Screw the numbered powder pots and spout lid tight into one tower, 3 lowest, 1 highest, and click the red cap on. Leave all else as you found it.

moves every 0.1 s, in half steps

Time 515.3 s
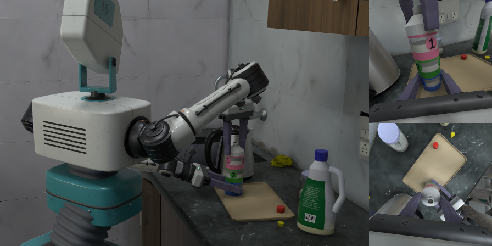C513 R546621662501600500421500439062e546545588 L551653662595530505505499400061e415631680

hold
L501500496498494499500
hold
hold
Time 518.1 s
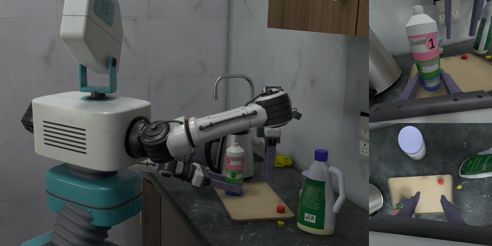C513 R573633631500600500500500400057e559561557 L551653662595531507507500400061e415632680

R550538443498450499500
R533524464500466500500
R516512484
R506504496499496497500
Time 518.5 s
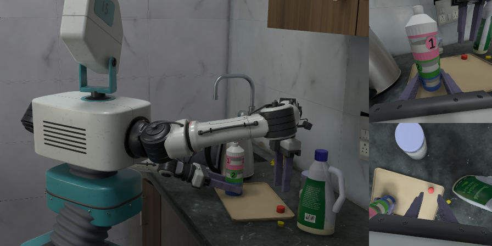C513 R580639622499600500527501404046e559566549 L551653662595530507507500400061e415632680

hold
hold
R500512500
R501526498
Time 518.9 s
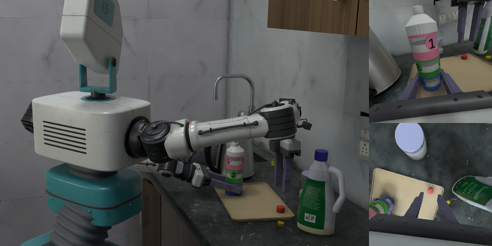C513 R581640622500600500527500404046e559566550 L551653662595530507507500400061e415632680

R501548498
R503564499
R503566499
R500556500e504526501
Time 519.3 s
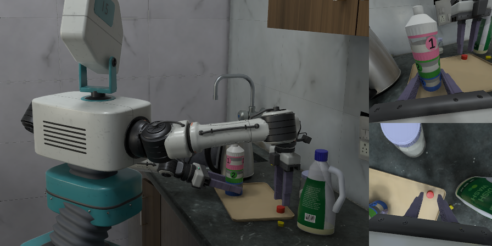C513 R581653621500600500527499404046e560570551 L551653662595531507507500400061e415632680

R500538500
R500522500
hold
hold
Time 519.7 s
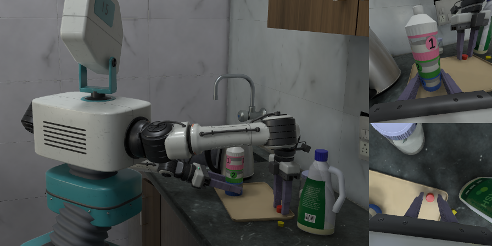C513 R581658621500600500527500404046e561573551 L551653662595531507507500400061e415632680

R500500500502500501472
R500500500
hold
hold
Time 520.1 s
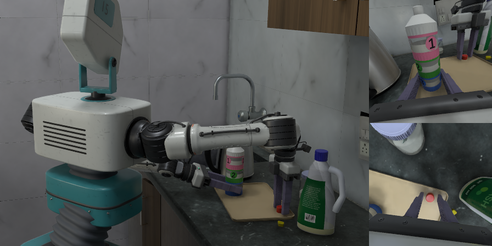C513 R581658621500600501527500404037e561573551 L551653662595531507507500400061e415632680

hold
hold
hold
hold
R499482502
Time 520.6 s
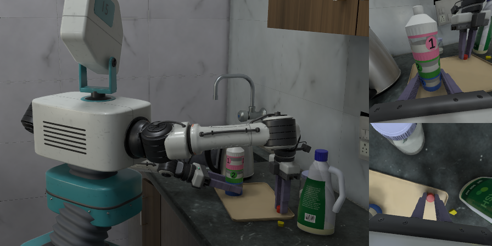C513 R581658621500600500527500404026e561573551 L551653662595530507507500400061e415632680

R497460503
R491432508
R486408517
R476396528
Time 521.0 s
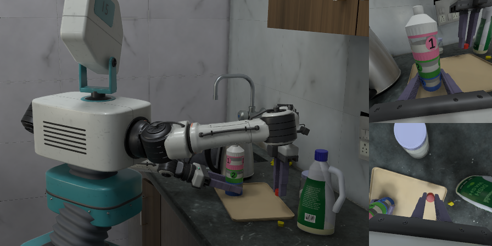C513 R579641624500600501527501404026e560570550 L551653662595530507507500400061e415632680

R466398539e495458534
R457404549e493452548
R449412559e488452555
R443422566e485456565
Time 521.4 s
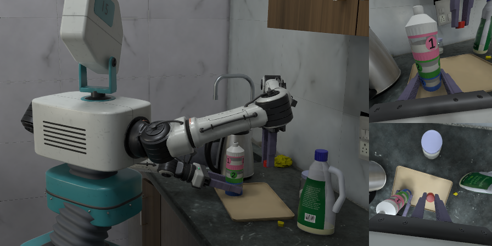C513 R570623634500600500527500404026e558560559 L551653662595530507507500400061e415632680

R437430572e482458570
R433440577e477460577
R430450578e472464579
R434468575e471474577
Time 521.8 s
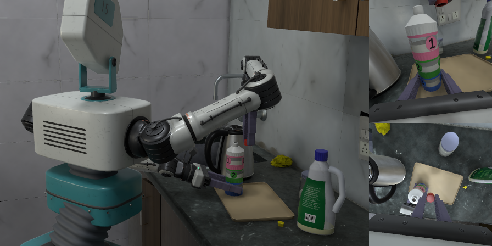C513 R556609650500600500527500404026e553551576 L551653662595530507507500400061e415632680

R440486569e471484569
R459500550
R476506528
hold
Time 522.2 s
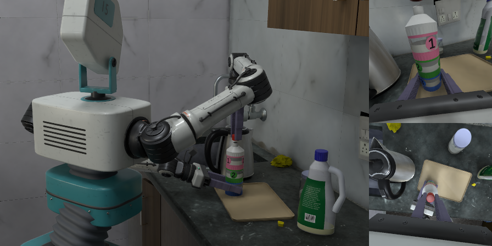C513 R546608662500600500527500404026e549549586 L551653662595530507507500400061e415632680

R497502501
hold
hold
R502504501
R502508501
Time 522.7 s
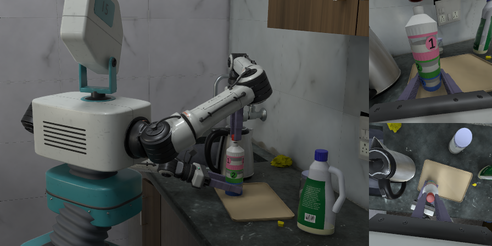C513 R546608662500600501527500404026e549550587 L551653662595530507507500400061e415632680

R502514501
R500518500
R500520500
R502518501
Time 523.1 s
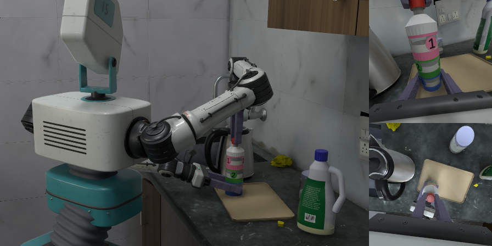C513 R546612662500600500527500404026e550551586 L551653662595530507507500400061e415632680

R503518499
R500516500
R500518500497500501500
R500524500
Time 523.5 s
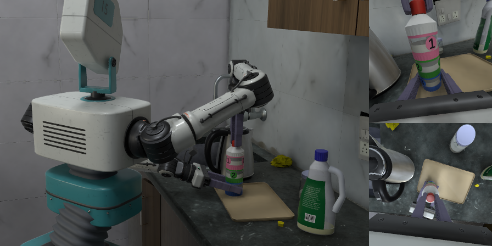C513 R546614662500600500527500404026e550552587 L551653662595530507507500400061e415632680

R500530500
R500534500
R500538500
R500540500
hold
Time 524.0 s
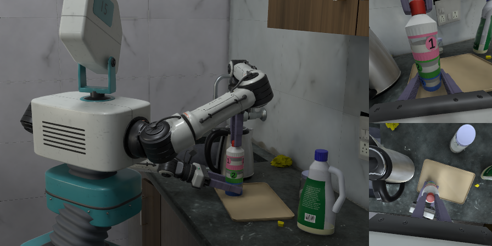C513 R546614662500600501527501404026e550552587 L551653662595530507507500400061e415632680

hold
R500542500
R500544500
R500548500
R501550498
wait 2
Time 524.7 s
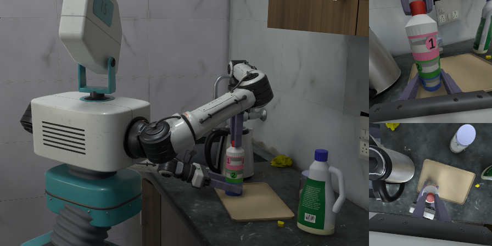C513 R546614662500600501527501404026e550553587 L551653662595530507507500400061e415632680

R500542500
R500534500
R500522500
R500510500e498496499
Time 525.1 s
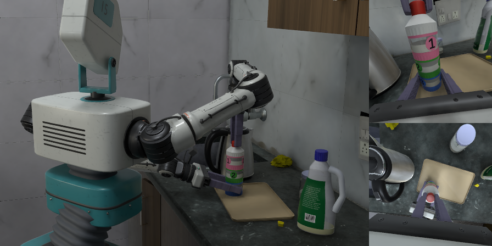C513 R546614662500600500527500404026e550553587 L551653662595530507507500400061e415632680

R500502500
R500496500
R500494500
hold
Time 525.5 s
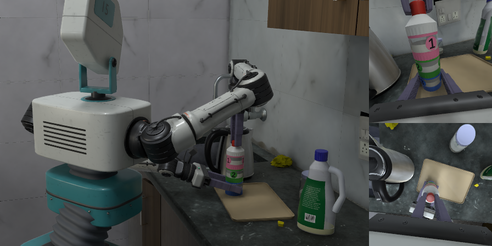C513 R546614662500600500527500404026e550552587 L551653662595530507507499400061e415632680

hold
hold
R500500500500500500524
R498504499 L500504500500500500527
hold
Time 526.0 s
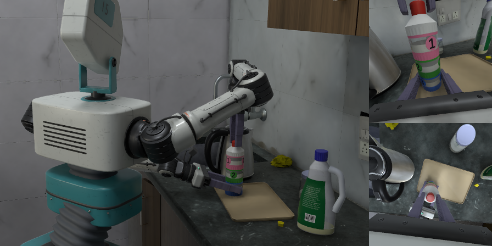C513 R546614662500600500527500404047e550552587 L551653662595530507507500400065e415632680

hold
hold
R500500500 L498498499
R500492500 L490494499
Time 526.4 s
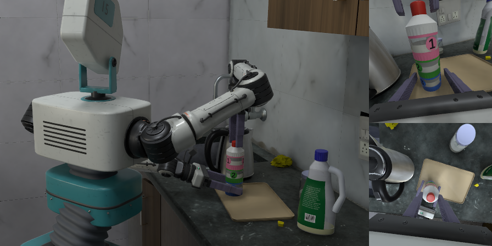C513 R546614662500600500527500404050e550552587 L551653662595530507507499400088e415632680

R500480500 L477488499502500501500
R499464497 L459478497
R496454492 L445468495
R482456477 L437456494
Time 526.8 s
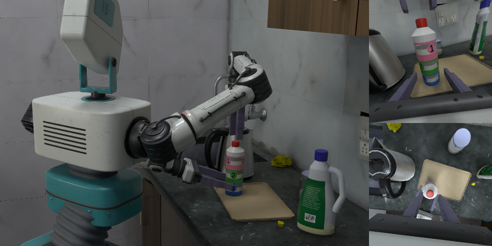C513 R546607661500600500527500404050e549549587 L542649661595531507507500400088e408631684

R469468460 L434446495
R459480445e508482450 L436442496
R455490439e509486446 L442442496
R462496450e507492458 L457454497
